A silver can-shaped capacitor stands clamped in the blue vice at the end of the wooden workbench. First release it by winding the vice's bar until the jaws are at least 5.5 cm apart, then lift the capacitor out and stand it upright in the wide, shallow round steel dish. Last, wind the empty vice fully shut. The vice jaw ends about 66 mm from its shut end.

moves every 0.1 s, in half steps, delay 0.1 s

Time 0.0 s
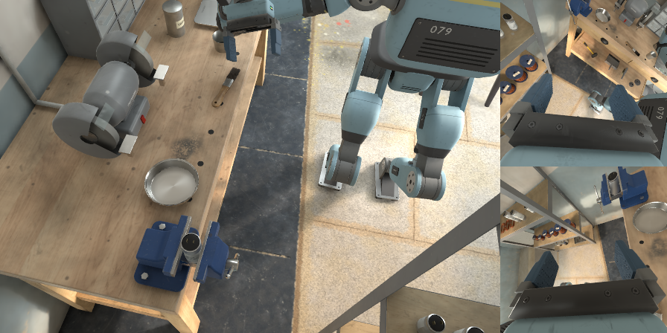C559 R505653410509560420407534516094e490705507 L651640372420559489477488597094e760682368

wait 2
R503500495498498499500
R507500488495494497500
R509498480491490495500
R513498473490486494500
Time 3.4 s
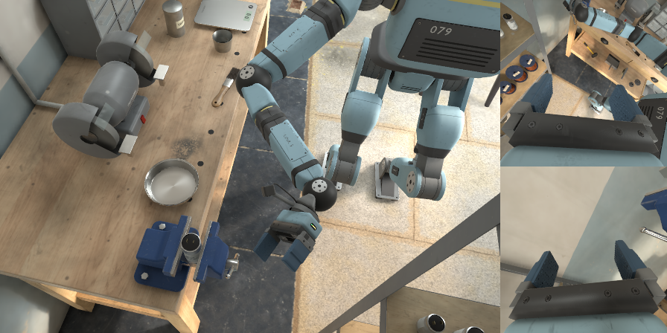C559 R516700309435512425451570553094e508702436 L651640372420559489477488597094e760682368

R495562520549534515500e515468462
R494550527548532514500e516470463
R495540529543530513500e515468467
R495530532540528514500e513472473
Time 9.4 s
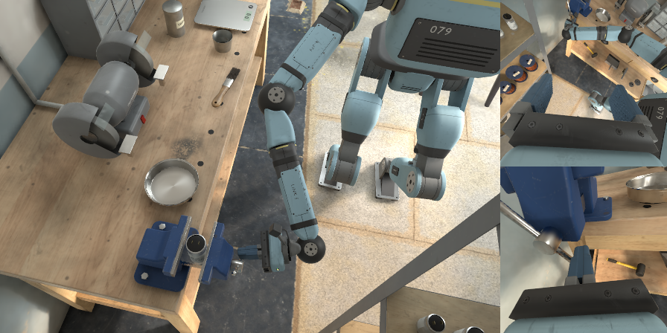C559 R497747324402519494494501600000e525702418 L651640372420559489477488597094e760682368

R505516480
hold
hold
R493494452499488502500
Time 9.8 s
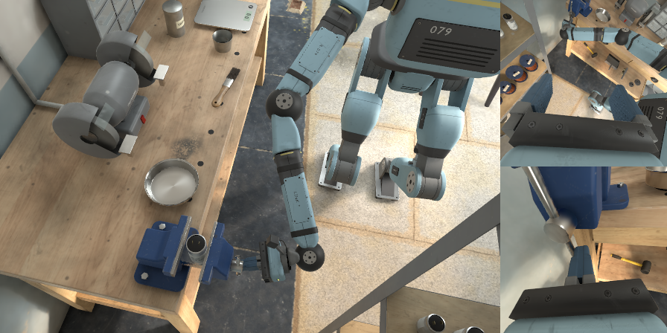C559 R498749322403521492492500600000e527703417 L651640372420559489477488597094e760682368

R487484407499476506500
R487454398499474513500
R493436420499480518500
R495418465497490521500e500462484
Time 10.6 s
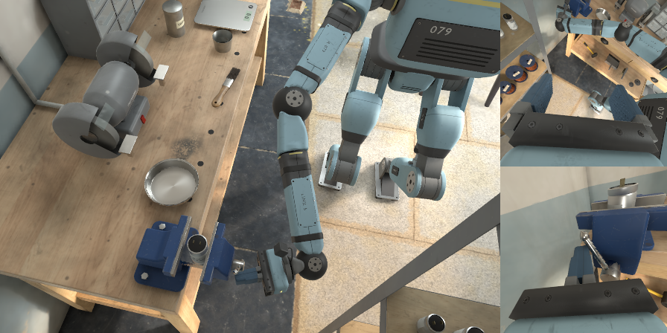C559 R497725312402498483483500599000e527692413 L651641371420559489477487597094e760682368

R514498607500526500500
R515532603501526491500e459514539
R511560585500522484500e479528532
R508584535501512478500e506540513
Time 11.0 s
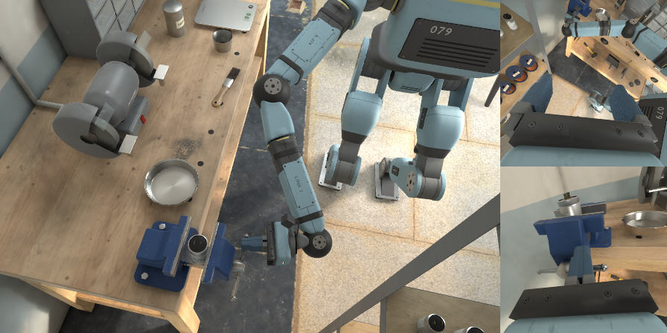C559 R500730332400504499499501600000e518695422 L651640373420559489477488597094e760682368

R503600495503502474500e523540497
R500590456502490476500e540532479
R496566424501482482500
R494532402502476492500
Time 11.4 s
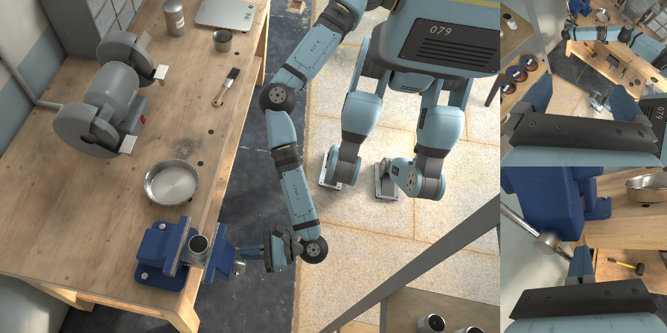C559 R499747323402519494494500600000e526702417 L651640372420559489477488597094e760682368

R493502392502472501500
R493466399498472511500
R497442413497478517500
R494420462495490520500
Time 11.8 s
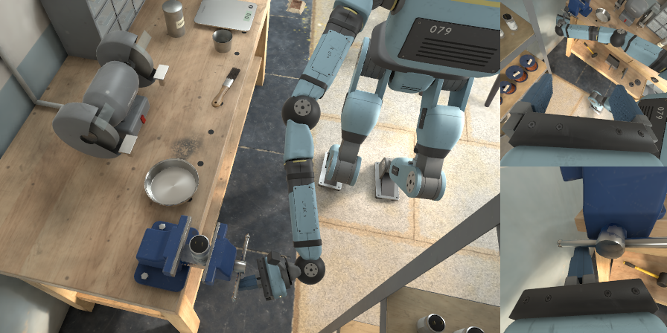C559 R497742304403512478478500597000e541700408 L651641371420560489477487597094e760682368

R500404504494498522500
R503408543497508521500e431458527
R508424569498514515510e422460536
R518428557503504499506
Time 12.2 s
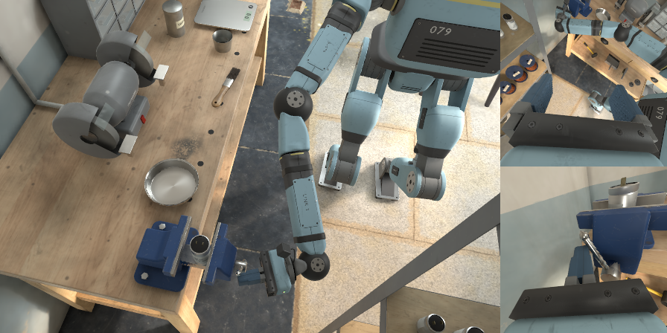C559 R498724311402498482482500598000e527692413 L651641372420559489477487597094e760682368

R525424533508490482524
R509428521511484474500
R489450515513482470540
R471464511513482470527
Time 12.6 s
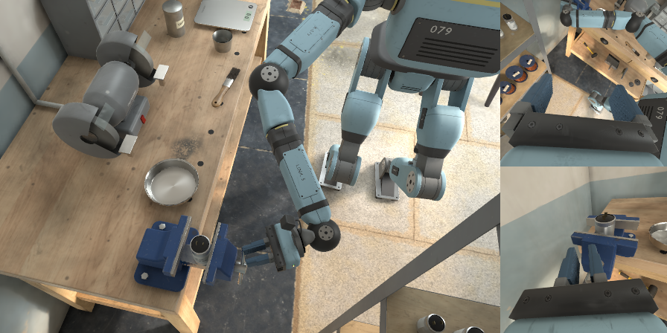C559 R500710316406518471470496595040e513683422 L651640372420559489477488597094e760682368

R465470512513482470519
R464472518511480469500
R464478523511480469510
R458488524513482470500
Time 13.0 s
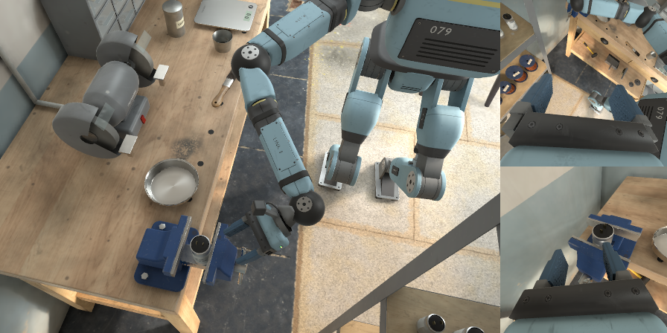C559 R492704320418542461456496589069e502677434 L651640372420559489477488597094e760682368

R457496523513482470511
R457498526513480470500
R462496526511482474500
R477496517505488484500
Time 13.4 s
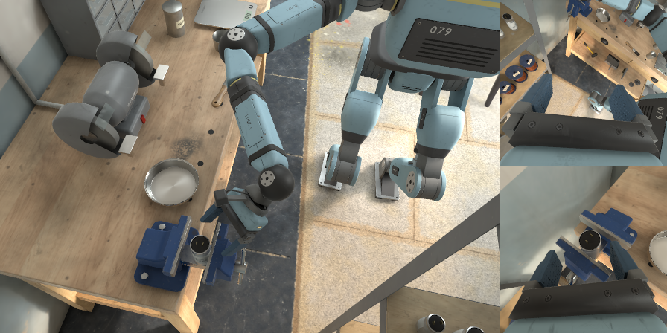C559 R483703326435562455443499582080e495675444 L651640372420559489477488597094e760682368

R493500505501496494500e493490512
hold
hold
R478522485500500500496
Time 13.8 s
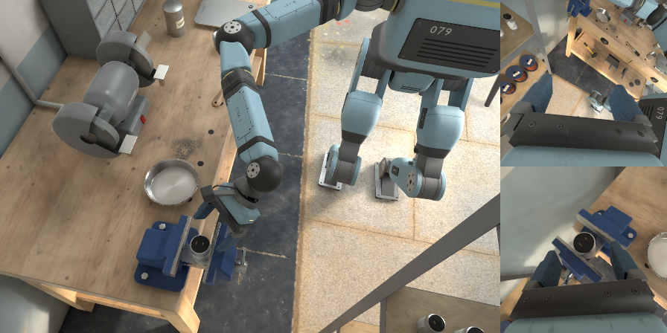C559 R482703326438564455441500581080e494674446 L651640372420559489477488597094e760682368

R457542471500500500493
R460544470
R472532477
R484516491
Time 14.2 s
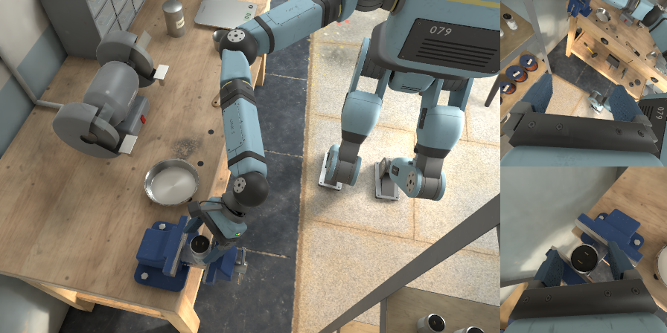C559 R474712320438564455441500581073e497677441 L651641372420559489477488597094e760682368

hold
hold
R501500498500500500460
R501500498500500500460
R500498500500500500460
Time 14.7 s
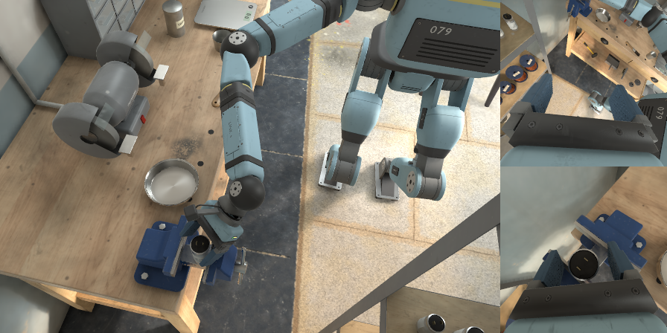C559 R473712320438564455441500581071e497677441 L651640372420559489477488597094e760682368

R500498500500500500460
R500500500500500500460
R500500500500500500490
R500494500500500500490
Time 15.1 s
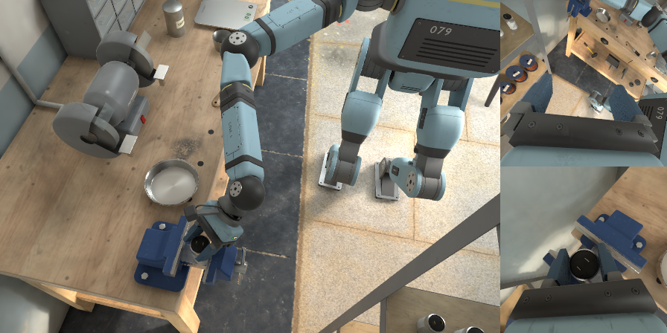C559 R473712320438564455441500581044e497677441 L651640372420559489477488597094e760682368

R497472501500500500490
R492444502
R494422503
R493414508
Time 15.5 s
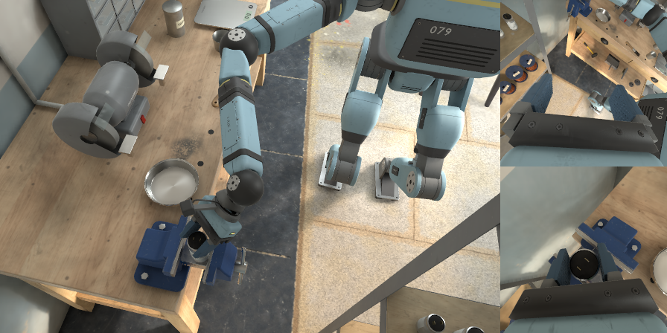C559 R472701320438564455441500581044e496673441 L651640372420559489477488597094e760682368

R484430532500496500500
R470456561500494500500
R462486582500492500500
R461506591500490500500
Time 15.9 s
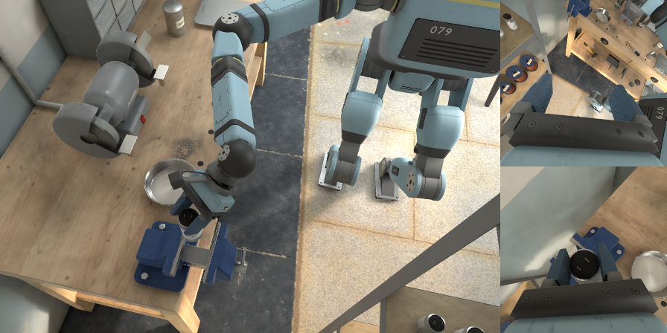C559 R467691332440564452438500578044e489670454 L651640372420559489477488597094e760682368

R462516594500488500500e463494608
R462518594500488500500
R460522593500488500500
R461532591501488498500
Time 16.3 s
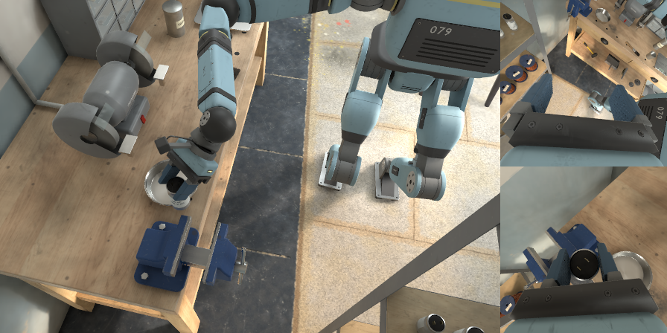C559 R458695352444563447431500572044e482669477 L651640372420559489477488597094e760682368

R464546586501490498500
R469558577500494500500
R472568569500496500500
R475570559502494501500
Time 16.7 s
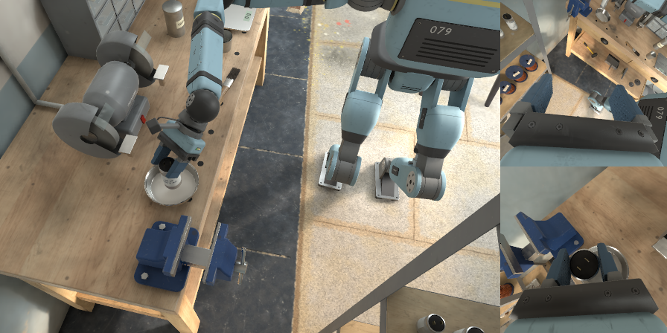C559 R450707370448564443427500568044e481669495 L651640372420559489477488597094e760682368

R485544538
hold
hold
hold
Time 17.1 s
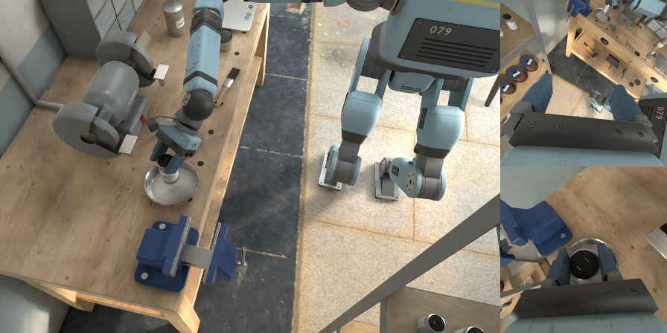C559 R449713375448564443426500567044e481669500 L651640372420559489477488597094e760682368

R500532500
R499560502
R500554500
R500534500498500499527
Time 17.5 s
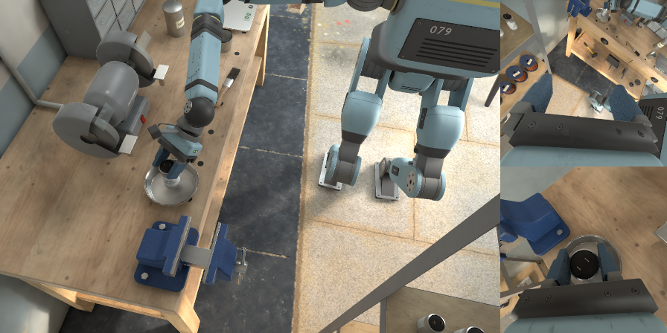C559 R448723375448564443426500567044e481670498 L650640372420560489477488597094e760682368

R501514503
hold
R500502500
hold
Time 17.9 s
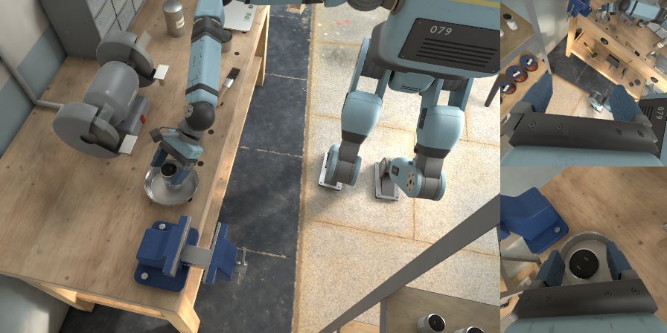C559 R449724375449564443426500567071e481671498 L651640372420559489477488597094e760682368

hold
hold
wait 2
R519462520
R539426536502502501492
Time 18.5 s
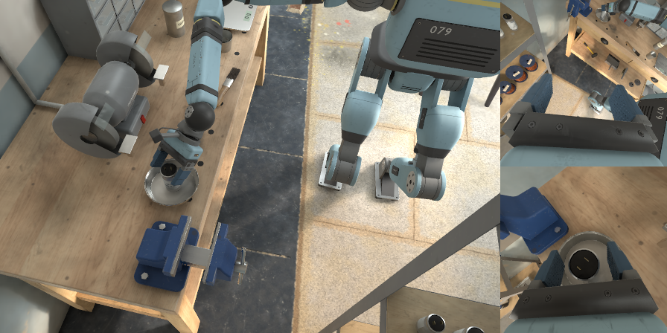C559 R450721376449564443426500567071e481670501 L650641372420560489477487597094e760682368

R552428525499508506500
R558454499494516510480
R560486472494524515500
R561506454493528519487e497522425
